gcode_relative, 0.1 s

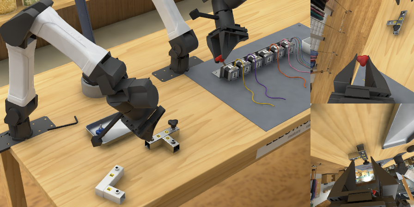R 332 -55 63, -5 65 -76, -100 1 7, 46. L 326 221 207, 71 -37 -59, -68 -17 -71, 28. Camera 1216 -700 986, -63 49 -60, 60 80 2

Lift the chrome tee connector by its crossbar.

T1 G91 G1 X0.6 Y1.0 Z-2.4 A0.6 B-0.8 C0.1 S45.6
T2 G91 G1 X0.0 Y0.0 Z0.0 A0.0 B0.0 C0.0 S23.0
